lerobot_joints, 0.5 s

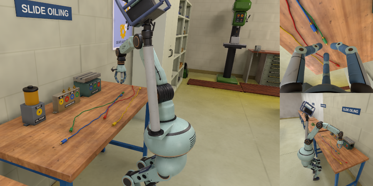R joints 27 20 86 4 63 16, 458 -238 113, 0 -3 -100, 72 -69 2, 27, tips 0 -21 147, 19 11 146, -19 11 146. Torso joints 193. Base. Camera -528 1111 575, 48 -82 -32, -85 -52 5
{"j1.pos": 27.0, "j2.pos": 20.5, "j3.pos": 86.2, "j4.pos": 3.8, "j5.pos": 63.2, "j6.pos": 15.7, "grip.pos": 19, "thumb_x.pos": 0.0, "thumb_y.pos": -21.1, "thumb_z.pos": 146.7, "index_x.pos": 18.8, "index_y.pos": 10.5, "index_z.pos": 146.4, "middle_x.pos": -18.7, "middle_y.pos": 10.5, "middle_z.pos": 146.4, "t1.pos": 193.2, "forward.pos": 0.0, "left.pos": 0.0, "turn_left.pos": 0.0}

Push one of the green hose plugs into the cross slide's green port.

{"j1.pos": 27.4, "j2.pos": 19.3, "j3.pos": 85.5, "j4.pos": 4.4, "j5.pos": 64.2, "j6.pos": 15.2, "grip.pos": 19, "thumb_x.pos": 0.0, "thumb_y.pos": -21.3, "thumb_z.pos": 146.7, "index_x.pos": 18.4, "index_y.pos": 10.2, "index_z.pos": 147.2, "middle_x.pos": -18.5, "middle_y.pos": 10.5, "middle_z.pos": 147.2, "t1.pos": 143.8, "forward.pos": -0.2, "left.pos": -0.1, "turn_left.pos": 0.0}
